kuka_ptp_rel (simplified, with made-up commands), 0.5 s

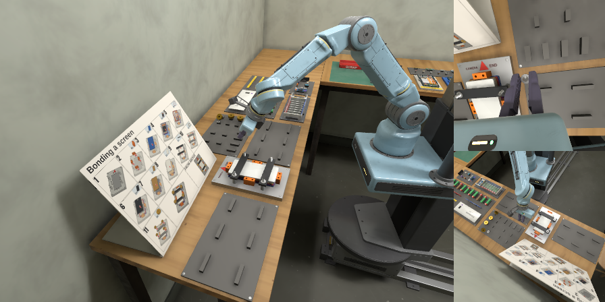R joints -11 39 16 86 -53 44 -132, 679 198 90, 47 -6 -88, -13 -99 0, 14. Torso joints 426. Base. Camera 582 1012 619, 15 -79 -60, -99 -17 -3

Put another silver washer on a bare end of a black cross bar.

PTP_REL {A1 -5.94, A2 0.68, A3 0.62, A4 0.99, A5 -2.16, A6 -0.93, A7 2.86}
GRIP(9.6)
